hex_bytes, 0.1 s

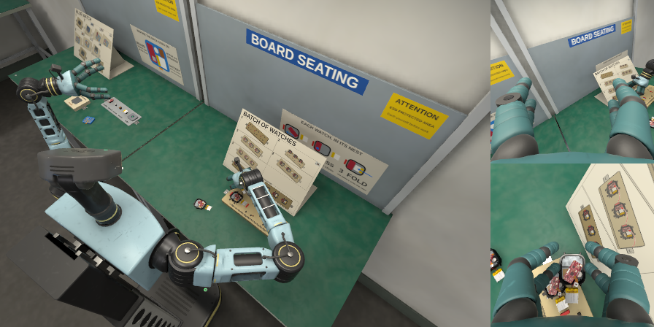R -25 981 645, -23 80 56, 89 -6 45, 36, tips 19 -26 131, 19 26 131, -19 27 131, -19 -27 131. L -508 597 811, 92 7 38, 35 28 -89, 112, tips 19 66 131, 19 -66 131, -19 -66 131, -19 66 131. Base. Camera 1891, 0 81 59, 100 0 0

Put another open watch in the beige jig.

7FA8027FB800800800AC98008008008008008008008008008008008008078098048008008000008008008008008008008008008008008008007B76A77B2
